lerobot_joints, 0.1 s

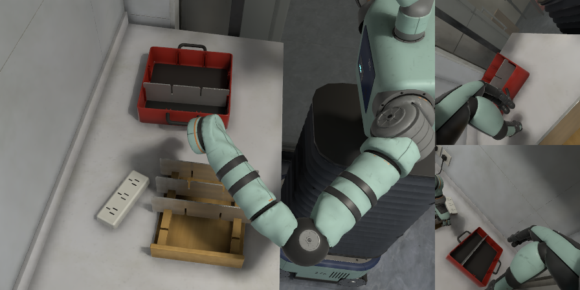R joints 147 62 -68 113 -116 128 -139, 349 -64 483, 0 0 -100, 100 0 0, 81, tips 13 -10 103, 18 89 104, 3 90 105. L joints 55 61 -34 105 118 -81 -24, 508 173 123, 17 -2 -98, -1 100 -3, 22, tips 13 -22 105, 20 -56 106, 5 -57 105. Torso joints 183. Base. Camera 462 786 964, 0 -59 -81, -99 -10 7
{"right_j1.pos": 146.7, "right_j2.pos": 61.6, "right_j3.pos": -67.6, "right_j4.pos": 112.6, "right_j5.pos": -116.1, "right_j6.pos": 127.7, "right_j7.pos": -139.1, "right_grip.pos": 100, "right_thumb_x.pos": 12.6, "right_thumb_y.pos": -10.3, "right_thumb_z.pos": 103.3, "right_index_x.pos": 17.8, "right_index_y.pos": 89.0, "right_index_z.pos": 104.3, "right_middle_x.pos": 3.4, "right_middle_y.pos": 89.6, "right_middle_z.pos": 105.3, "left_j1.pos": 54.8, "left_j2.pos": 60.9, "left_j3.pos": -34.3, "left_j4.pos": 105.5, "left_j5.pos": 117.8, "left_j6.pos": -81.1, "left_j7.pos": -24.4, "left_grip.pos": 27, "left_thumb_x.pos": 12.6, "left_thumb_y.pos": -22.3, "left_thumb_z.pos": 104.5, "left_index_x.pos": 19.5, "left_index_y.pos": -56.4, "left_index_z.pos": 105.6, "left_middle_x.pos": 5.5, "left_middle_y.pos": -56.8, "left_middle_z.pos": 105.2, "t1.pos": 183.3, "forward.pos": 0.0, "left.pos": 0.0, "turn_left.pos": 0.0}

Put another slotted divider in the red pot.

{"right_j1.pos": 146.7, "right_j2.pos": 61.6, "right_j3.pos": -67.6, "right_j4.pos": 112.5, "right_j5.pos": -116.2, "right_j6.pos": 127.7, "right_j7.pos": -139.1, "right_grip.pos": 100, "right_thumb_x.pos": 12.6, "right_thumb_y.pos": -10.3, "right_thumb_z.pos": 103.3, "right_index_x.pos": 17.8, "right_index_y.pos": 89.0, "right_index_z.pos": 104.3, "right_middle_x.pos": 3.4, "right_middle_y.pos": 89.6, "right_middle_z.pos": 105.3, "left_j1.pos": 48.5, "left_j2.pos": 67.8, "left_j3.pos": -29.6, "left_j4.pos": 106.9, "left_j5.pos": 123.0, "left_j6.pos": -81.2, "left_j7.pos": -31.3, "left_grip.pos": 27, "left_thumb_x.pos": 12.6, "left_thumb_y.pos": -21.8, "left_thumb_z.pos": 104.6, "left_index_x.pos": 19.5, "left_index_y.pos": -56.5, "left_index_z.pos": 105.6, "left_middle_x.pos": 5.5, "left_middle_y.pos": -56.9, "left_middle_z.pos": 105.1, "t1.pos": 183.3, "forward.pos": -0.1, "left.pos": 0.0, "turn_left.pos": 0.0}
